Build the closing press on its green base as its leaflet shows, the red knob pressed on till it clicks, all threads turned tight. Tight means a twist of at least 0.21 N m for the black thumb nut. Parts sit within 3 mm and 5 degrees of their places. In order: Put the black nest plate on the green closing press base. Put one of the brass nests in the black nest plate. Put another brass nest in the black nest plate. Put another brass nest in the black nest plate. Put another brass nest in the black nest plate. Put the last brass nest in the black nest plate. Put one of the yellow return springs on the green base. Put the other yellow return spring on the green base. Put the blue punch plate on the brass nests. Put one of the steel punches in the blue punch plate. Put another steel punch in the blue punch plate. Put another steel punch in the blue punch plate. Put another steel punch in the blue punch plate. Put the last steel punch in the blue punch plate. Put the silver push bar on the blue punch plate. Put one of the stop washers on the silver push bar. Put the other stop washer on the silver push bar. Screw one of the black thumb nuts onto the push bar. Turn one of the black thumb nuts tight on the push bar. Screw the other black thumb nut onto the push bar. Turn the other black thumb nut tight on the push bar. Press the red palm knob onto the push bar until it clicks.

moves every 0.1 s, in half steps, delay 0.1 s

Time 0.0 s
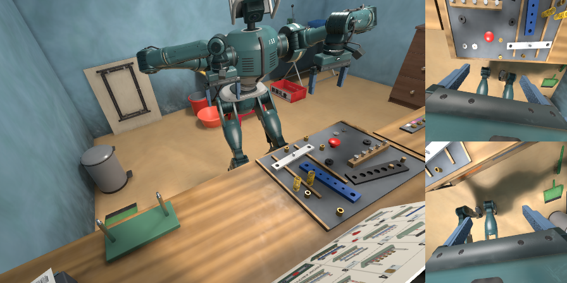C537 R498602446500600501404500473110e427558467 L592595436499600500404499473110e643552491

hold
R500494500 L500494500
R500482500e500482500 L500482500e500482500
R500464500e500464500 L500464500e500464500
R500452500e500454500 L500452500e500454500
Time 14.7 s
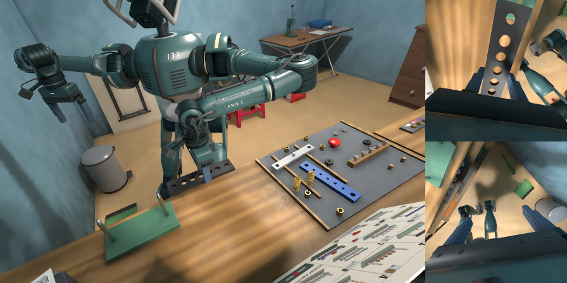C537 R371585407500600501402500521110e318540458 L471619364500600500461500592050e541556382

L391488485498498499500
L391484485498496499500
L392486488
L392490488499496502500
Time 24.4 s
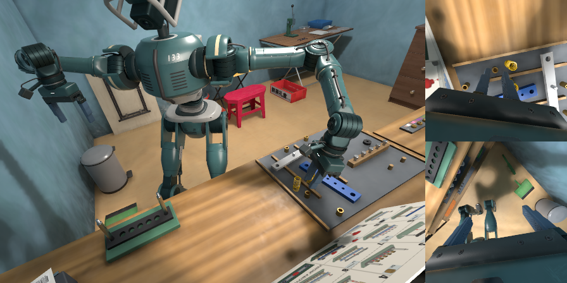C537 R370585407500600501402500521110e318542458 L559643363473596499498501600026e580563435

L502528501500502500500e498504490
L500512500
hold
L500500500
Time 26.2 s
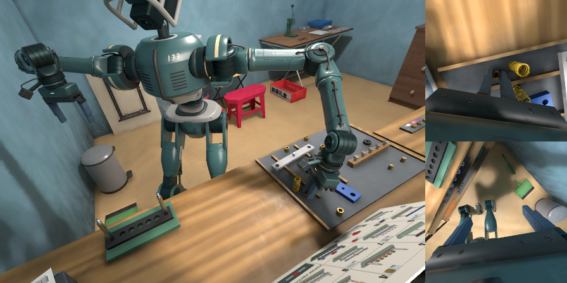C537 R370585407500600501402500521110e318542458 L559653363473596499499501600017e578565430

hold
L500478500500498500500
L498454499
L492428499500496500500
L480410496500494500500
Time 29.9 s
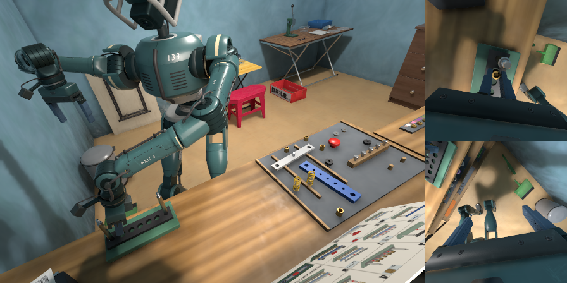C537 R370585407500600501402500521110e318542458 L408645338477597489456500590017e488575374

hold
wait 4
L501502498
L499506497
L496510498
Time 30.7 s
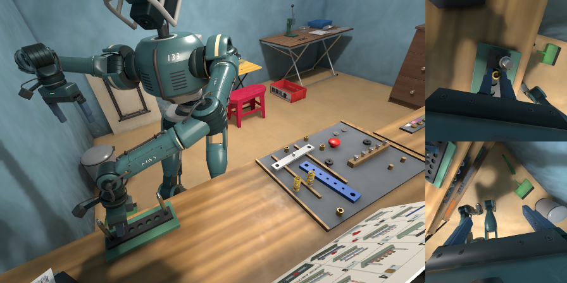C537 R371585407500600501402500521110e318542458 L408646338477597489456500590017e487575375

L498510499
L500510500
L501510498
L500510500
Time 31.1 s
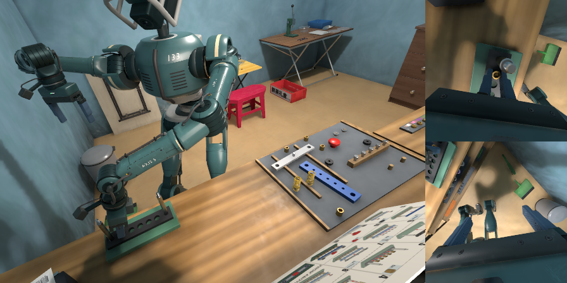C537 R371585407500600501402500521110e318542458 L408649338477597489456500590017e487576375

L500510500
L500508500500500500510
L500504500500500500509
hold
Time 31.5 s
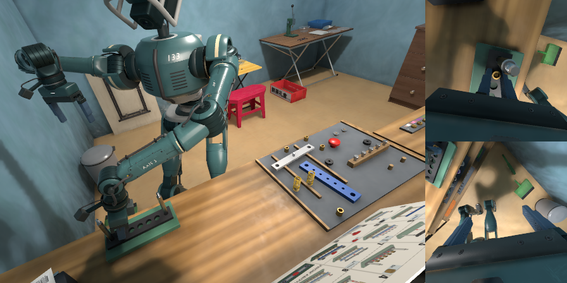C537 R371585407500600501402500521110e318542458 L408649338476597488456500590026e486577375

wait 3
L499484502
L501462503503500499500
L513432501e518456488
L530418502502500496504
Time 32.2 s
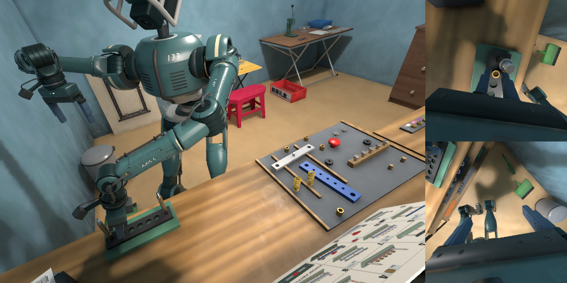C537 R370585407500600501402500521110e318542458 L408642338477597489456499590026e489572374

L558424502502500494500
L581442503504500495500
L601464503504500495500
L611486505502500494500e601478501
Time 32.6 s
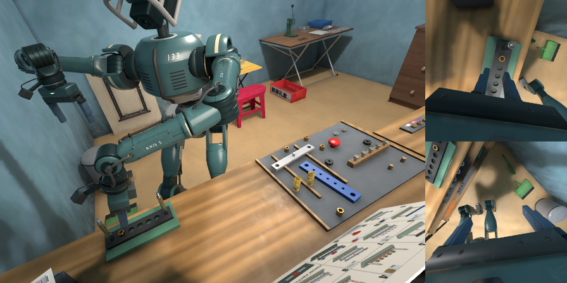C537 R370585407500600501402500521110e318542458 L421629339480597490456500590030e504564372

L615500505e601484507
L613504504503500497500
L613506504504500495500
L612506506
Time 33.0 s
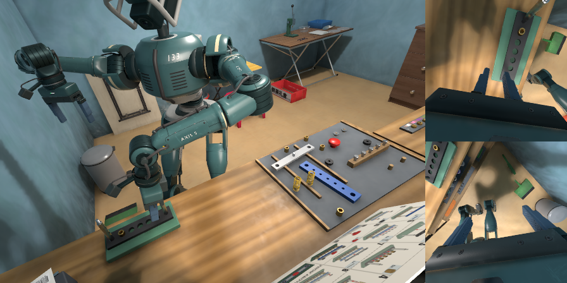C537 R371585407500600501402500521110e318542458 L445629340482598491456500590030e525562375

L612506506502500494500
Re500500500 L612504506502500494500e580492536
L611504505504500495500e578492541
L611504503e573498543
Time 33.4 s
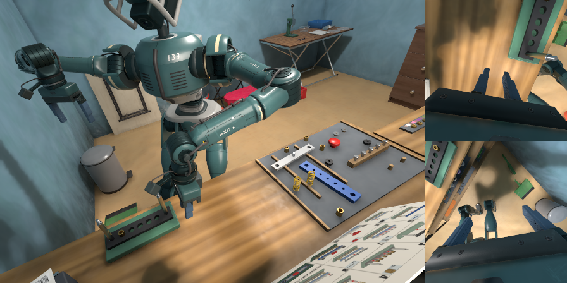C537 R370585407500600501402500521110e318542458 L472630341486599493456500590030e543562383

L613506504502500496500e569500548
L610504507502500494500
L612504506502500494500
L611504505
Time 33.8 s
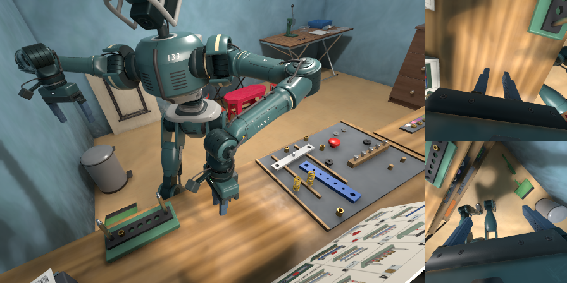C537 R370585407500600501402500521110e318542458 L493630342488599494456500590030e558562394

L611504505503500497500
L611504503504500495500
L611504503502500494500
L613504504
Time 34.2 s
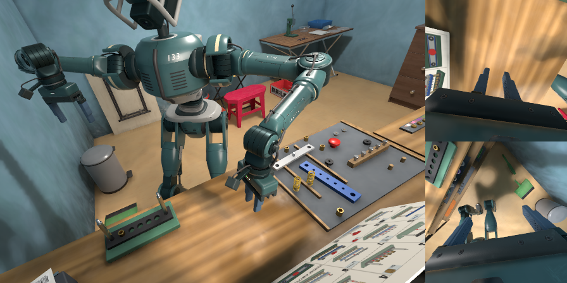C537 R370585407500600501402500521110e318542458 L517631342491599496456500590030e567563405

L611504505502500496500
L612504506502500494500
L611504505502500494500
L611504505502500496500
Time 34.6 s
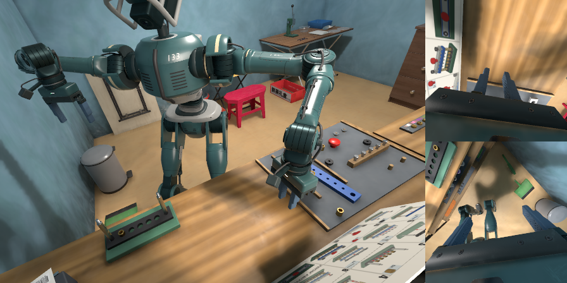C537 R370585407500600501402500521110e318542458 L543632343494600497456500590030e573563415

L612506506502500496500
L609510504502500494500
L601520503502500494500
L589530505502500494500e502498501
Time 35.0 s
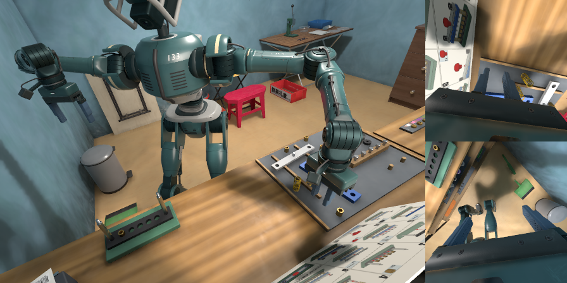C537 R371585407500600501402500521110e318542458 L564634344496600498456500590030e575564419

L566540504
L541542500500500496500
L521542502
L506532500
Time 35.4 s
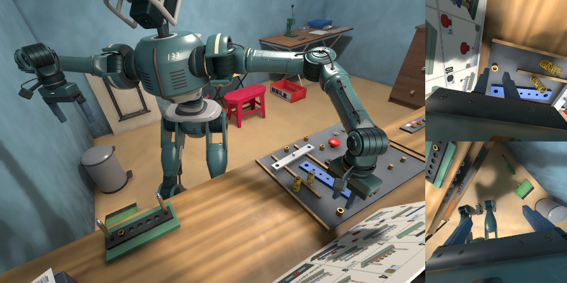C537 R371585407500600501402500521110e318541458 L576643345499600499456500590030e574565417

L502518501
hold
hold
hold
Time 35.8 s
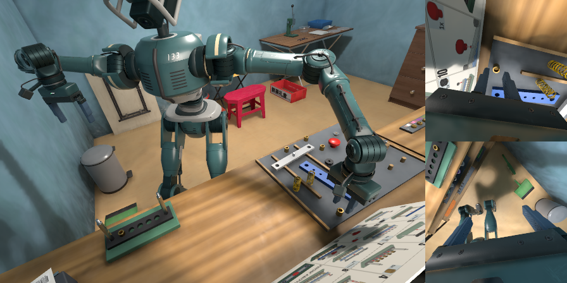C537 R370585407500600501402500521110e318541458 L576646345499600499456500590030e573565416

hold
L500516500
L500532500
L500538500
L500530500
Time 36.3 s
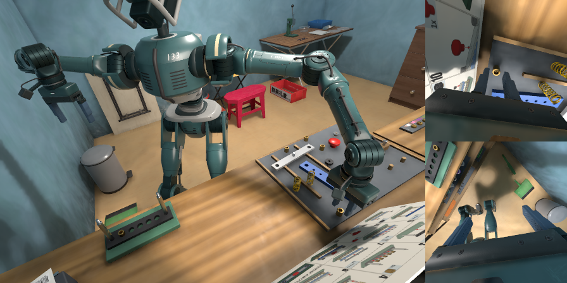C537 R371585407500600501402500521110e318541458 L576652345499600499456500590030e573567415

L500518500
L500506500
hold
L500500500500500500479
hold
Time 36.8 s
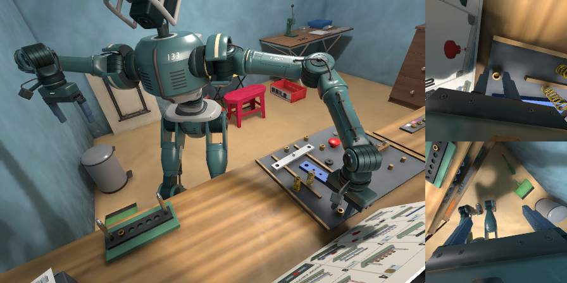C537 R370585407500600501402500521110e318541458 L577653345499600499456500590030e572567414

hold
hold
hold
hold
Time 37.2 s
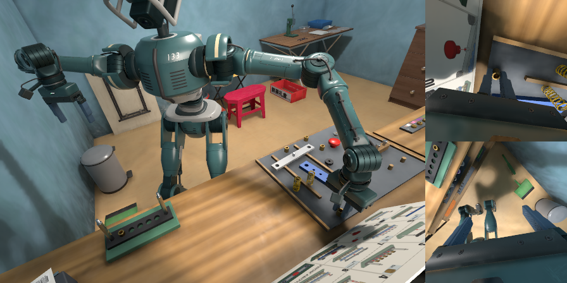C537 R371585407500600501402500521110e318541458 L576653345499600499456500590017e572567414

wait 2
L500480500
L496458500
L485434500
L470420498
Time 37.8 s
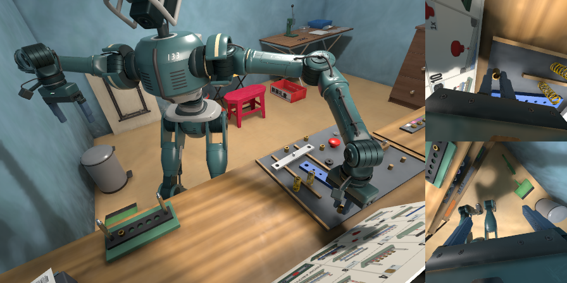C537 R371585407500600501402500521110e318541458 L575645345499600499456501590017e574566417

L442424498
L418440498
L401462498
Re502500501 L393480497e488490476
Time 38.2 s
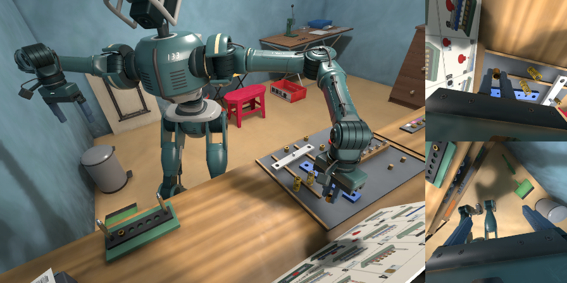C537 R370585407500600501402500521110e318541458 L560632345500600499456501590017e574563418

L391492496
L391494496
L390498500
L390498498
